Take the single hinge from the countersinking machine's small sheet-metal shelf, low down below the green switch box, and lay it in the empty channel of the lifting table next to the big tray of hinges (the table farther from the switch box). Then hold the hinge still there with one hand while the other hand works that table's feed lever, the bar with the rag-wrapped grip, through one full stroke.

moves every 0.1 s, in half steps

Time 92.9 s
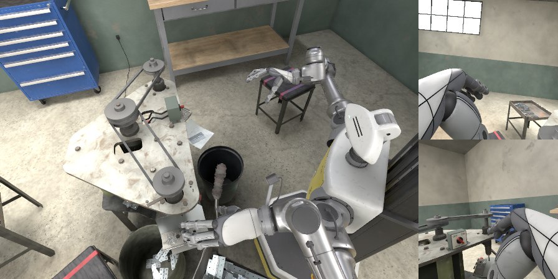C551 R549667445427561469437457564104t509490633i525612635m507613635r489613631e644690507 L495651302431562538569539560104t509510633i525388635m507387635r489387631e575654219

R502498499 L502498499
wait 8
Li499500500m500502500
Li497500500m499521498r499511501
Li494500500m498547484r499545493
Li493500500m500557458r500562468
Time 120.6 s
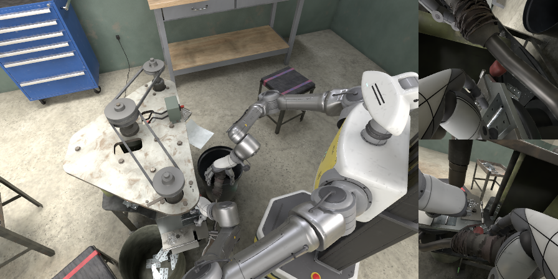C551 R507738375497596472401500512087t510500634i525603636m506603635r489604632e571701464 L476754343444580478540503409025t515479624i517423624m507453580r489456571e498660262

R509430528t499494500 L513456513500506500500t500503499
R515424539 L519450521498508501500t501496499
R519424546 L524448527498510501500
R520432548 L524448527500510500500e498470507
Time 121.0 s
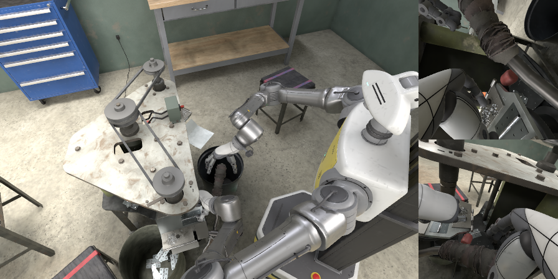C551 R509723382496596472401499512099t509494634i525609636m506609635r489609632e573693471 L479744347443580480535502407028t515481623i517420624m507453580r489456571e498655262

R521444547 L524452524500510500500
R521456540e520476532 L520458522500508500500t500499500
R516466530e516488520 L518466519500506500500
R508480517e509494511 L511480511
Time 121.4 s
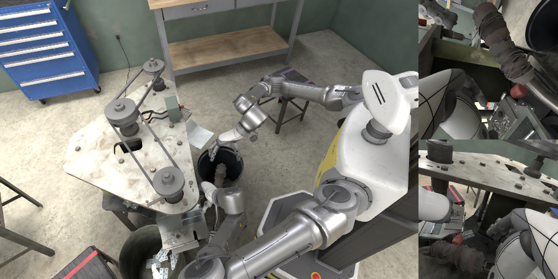C551 R513713390496596472401499512099t509494634i525609636m506609635r489609632e577687478 L483736351442580484530502405027t515479622i517420624m507453580r489456571e498650263

L505492503
hold
hold
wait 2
R504498502
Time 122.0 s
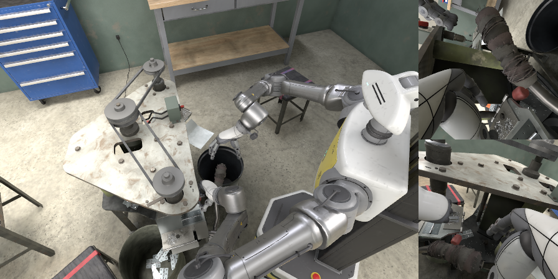C551 R513713391496596472401500512099t509494634i525609636m506609635r489609632e577687479 L483735352442580484530502405027t515479622i517420624m507453580r489456571e498650263

hold
hold
R503500500
hold
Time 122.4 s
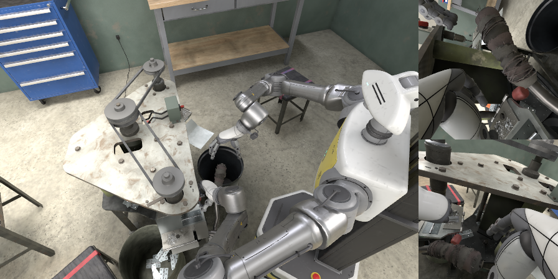C551 R513713391496596472401500512099t509494634i525609636m506609635r489609632e577686479 L483735352442580484530502405027t515479622i517420624m507453580r489456571e498650263

hold
hold
hold
hold
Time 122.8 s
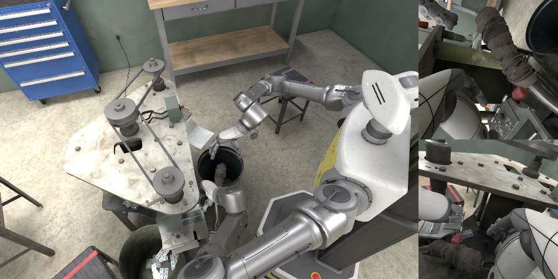C551 R513713391496596472401500512099t509494634i525609636m506609635r489609632e577687479 L483735352442580484530502405027t515479622i517420624m507453580r489456571e498650263

done
